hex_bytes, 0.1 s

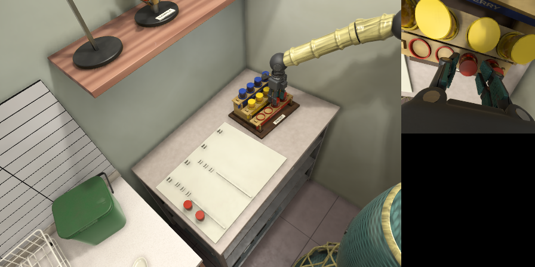R 246 996 996, 0 100 1, 77 -1 64, 47. Base. Camera 1123, -13 77 62, 99 16 0

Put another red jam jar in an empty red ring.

7E1725785800800800938800800800
